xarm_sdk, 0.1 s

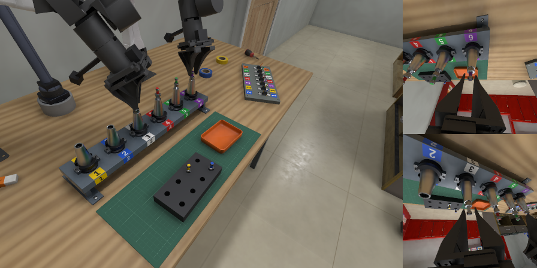R 336 34 149, 46 29 -84, -53 85 1, 21. L 357 273 148, 39 -17 -90, 42 91 1, 21. Camera 686 -269 472, -32 65 -69, 85 52 9
right.set_servo_cartesian([336.3, 33.5, 148.6, 179.6, 33.1, -148.2])
right.set_gripper_position(233)
left.set_servo_cartesian([356.7, 272.8, 148.5, 179.6, 25.2, 155.1])
left.set_gripper_position(233)

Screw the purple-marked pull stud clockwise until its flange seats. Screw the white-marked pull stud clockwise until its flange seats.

right.set_servo_cartesian([337.3, 32.9, 149.7, 179.5, 33.1, -124.4])
left.set_servo_cartesian([356.7, 272.1, 149.2, 179.6, 25.4, 180.7])
left.set_gripper_position(231)
